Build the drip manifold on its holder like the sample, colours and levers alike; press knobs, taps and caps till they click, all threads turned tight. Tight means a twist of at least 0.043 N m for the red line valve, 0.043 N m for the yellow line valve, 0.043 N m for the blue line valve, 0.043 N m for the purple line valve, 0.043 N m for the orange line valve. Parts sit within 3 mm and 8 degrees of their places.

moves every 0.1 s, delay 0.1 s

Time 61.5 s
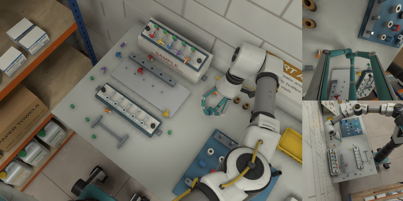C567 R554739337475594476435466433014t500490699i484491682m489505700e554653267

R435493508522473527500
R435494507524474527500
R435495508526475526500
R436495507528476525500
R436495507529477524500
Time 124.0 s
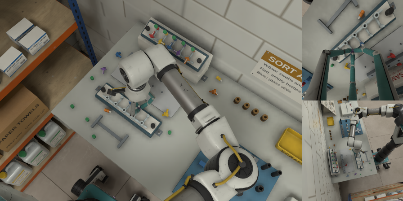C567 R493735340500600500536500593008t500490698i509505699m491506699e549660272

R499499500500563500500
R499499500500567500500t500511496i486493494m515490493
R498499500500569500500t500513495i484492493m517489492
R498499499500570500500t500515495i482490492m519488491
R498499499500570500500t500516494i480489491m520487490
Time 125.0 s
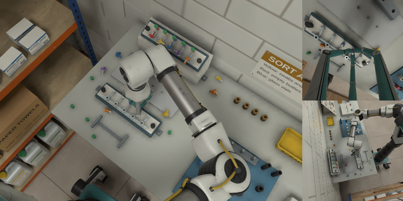C567 R493735340500600500571500429007t500491698i508505698m491506699e547669270

R499499500500569500500
R498499500500569500500
R498499500500569500500i480489490m520486490
R498499499500570500500
R498499499500570500500e497508498
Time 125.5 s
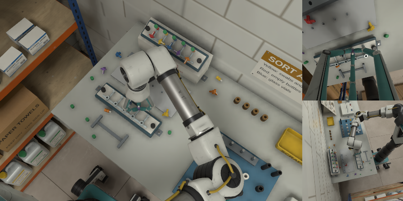C567 R493735340499600500489500401007t500491698i508505698m491505699e544675269

R498499500500569499500t500516494i479489490m521486489
R498499500499569500500e498505499
R498499500500569500500m522486489e501499499
R499499500500570500500i479488490
R499499500500570500500e501500498
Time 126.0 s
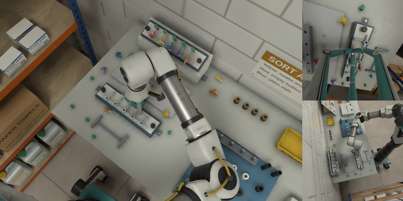C567 R493736340500600500411500454007t500490698i508505698m491505699e544677268

R498499500500570500500e501499499
R499499500500569500500
R499499500500569500500
R498499500500557500500
R498499499500537500500
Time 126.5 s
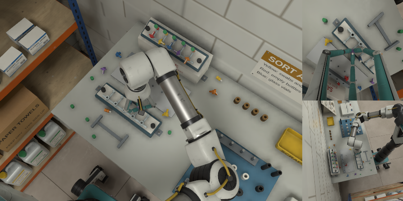C567 R493736340500600501417500556007t500490698i508505698m491505699e543679268

hold
Rt500510496i486493494m514489493
R499499500t500510497
hold
Rt500509497i489494495m512492495
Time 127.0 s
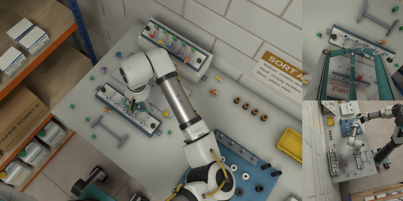C567 R493736340500600501426500568008t500490698i508505698m491505699e542680268

Rt500503499i496498499m504498499
Rt500500499i501500500m500501500
Rt500499500i501501500m499501500
Rt500498500i501501500m498501500
Rt500498500i501501500m498501500
Rt500496500i503502500m497502500
Rt500497500
Ri503502500m497501500
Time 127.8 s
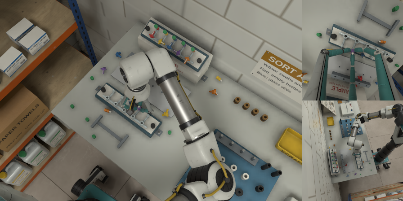C567 R493736340500600501426500568018t500484699i513507699m487508699e542680268

Rt500498500i502501500m498501500
Ri502501500
Rt500498501i502501501
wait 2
R498499499500477500500m499501500
R498499500500455500500
R499499500500437500500
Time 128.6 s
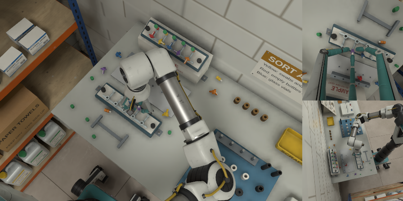C567 R493736340500600501419500558024t500482700i516509700m484509699e543679268

R499499500500432499500
R499499499500430499500
R499498499500429500500
R498499499500429500500
R499499500500429500500
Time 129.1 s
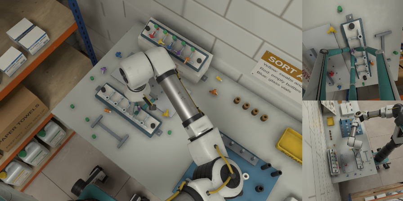C567 R493736340500600500406500466024t500482700i516509700m484509699e546672269

R498499500500429500500
R499499500500429500500
R498499500500428500500
R499499500500428500500
R499499499500429500500
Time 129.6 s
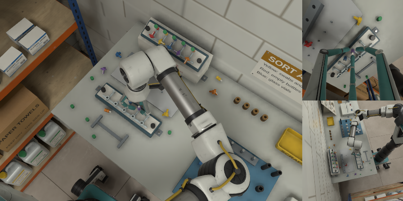C567 R493736340500600500490500400024t500482700i516509700m484509699e548666271

R499498500500429500500
R499499499500429500500
R498499500500429500500
R498499500500429500500
R499499500500429500500
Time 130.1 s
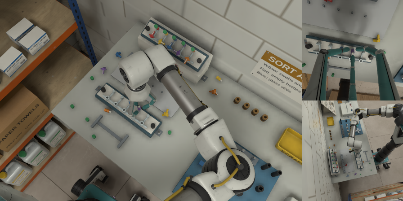C567 R493736340500600500573500431024t500482700i516509700m484509699e549661272

R499499500500429500500
R499499499500429500500
R499498499500429500500
R498499499500428500500
R498499500500428500500
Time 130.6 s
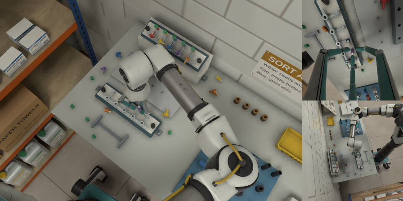C567 R493736340501600500597500526024t500482700i516509700m484509699e549657273

R498499500500429500500
R498499500500429500500
R499498500500429500500
R499499499500429500500
R499499499500432500500
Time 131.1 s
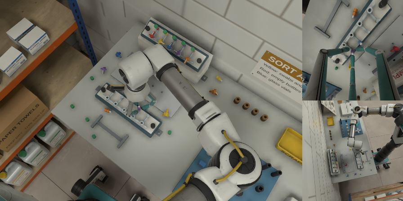C567 R493736340500600500519499598024t500482700i516509700m484509699e550653273

R499499500500451500500
hold
R498499500
hold
hold
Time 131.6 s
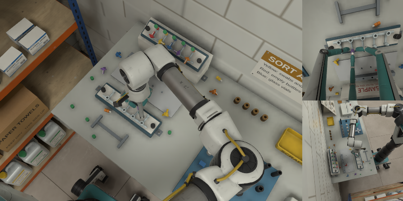C567 R493736340500600501476499597024t500482700i516509700m484509699e550652273

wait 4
R499498499t500505500i495497500m504498500
R499497499
Rt500505500i495497500
Rt500504500i496498500m504498500
Rm503498500
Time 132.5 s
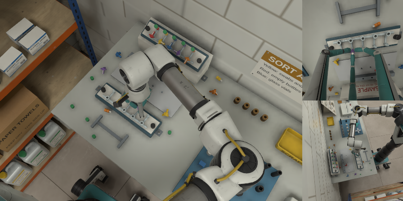C567 R493735340500600501476500597013t500488700i511506700m488507699e550652273

Ri498499499m501499500
Rt500506498i492495497m506496498
Rt500510496i487492494m511493495
Rt500508496i488493495m510494495
Rt500507497i490495496m508495496
R499498500500512500500m507496497
R499498500500533500500t500510497i487493495m511493496
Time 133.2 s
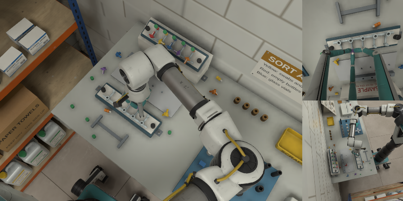C567 R493735340500600500477500597008t500490699i509505699m490506698e550652273

R499498500500553500500t500511496i485491493m514492494
R499498500500565500500i484491493
R499498500500570500500t500512496i483491493
R499499500500571500500t500514495i481490492m516490493
R499499500500571500500t500515494i479489490m518489492
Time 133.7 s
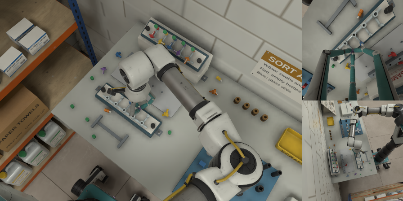C567 R493735340500600500552500585008t500490699i509505699m491506698e550655273

R499498500500571500500t500516494m519489491
R498498499500572500500m518489492
R498498499500572500500
R499498499500572500500
R499498500500571500500
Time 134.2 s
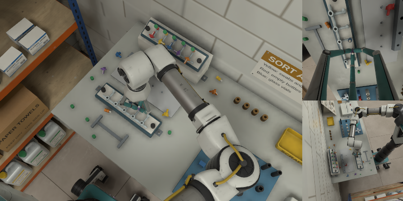C567 R493735340500600500599500490007t500490698i508505699m491505698e549659272

R499498499500571500500
R499498499500571500500
R498498499499572500500
R498498499499572500500
R498498499500572500500
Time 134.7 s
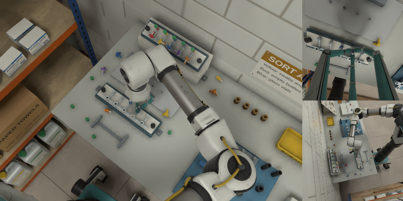C567 R493736340500600500552500415007t500490698i508505699m491505698e549663271

R498498499500571499500
R498498499500571500500
R498498500500571500500
R498498500500572500500
R498498500500572500500
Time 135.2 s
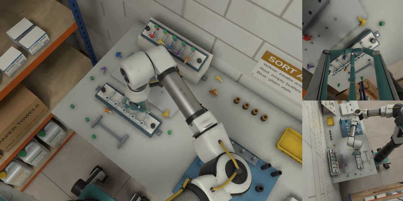C567 R493736340500600500446500416007t500491698i509504699m491506698e547668270

R498498500500572500500t500509497i486493494m511492495
R498498500500571500500i484496494
R498498499500559500500i482498494m508489495
R498498499500538500500i481499494m507488496
Ri481500494m505487496
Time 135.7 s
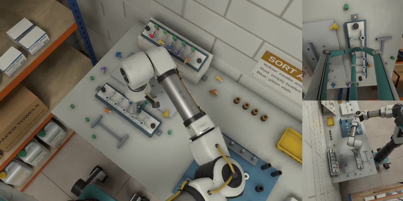C567 R493736340500600501401500489008t500491699i511502699m494508698e545674269

Rt500510497i480500494m506486496
Rt500511496i478499493m508484494
Rt500512496m511483493
Rt500510497i485497495m510489495
Rt500503499i495500498m503496498
Rt500499500i500501500m499500500
Rt500499500i501501500m498500500
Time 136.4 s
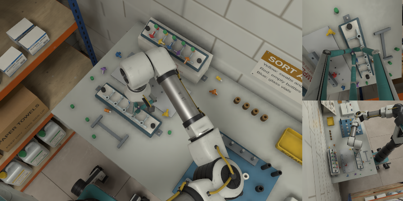C567 R493735340500600501400500494011t500489699i511502699m492509699e545674269

Rt500498500i501502500m498501500
Rt500498500i501502500m497501500
Rt500494500i505505500m495502500
Ri505505500m495501501
Rt500496500i504505500m496500501
Rt500498500i501503500m497499500
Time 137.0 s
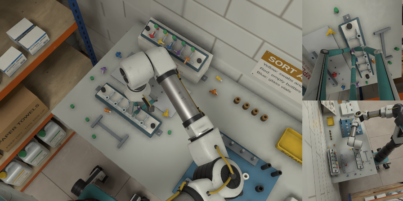C567 R493735340500600501400500494023t500482699i516508699m486511699e545674269

Rm498499500
hold
hold
R499483500t500496500i503502500m497502500
R497469500500498499500t500491500i508505500m492504500
R488465500502488498500t500490500i509505500m491505500
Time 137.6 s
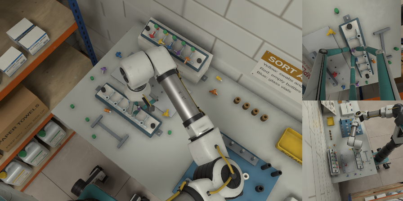C567 R493730340500600501400500493037t500475699i521512699m479512699e545672270

R477474500504477497500
R468488501506467496500
R464499501507461495500i501501500
R461506502507458493500
R460508501507458492500
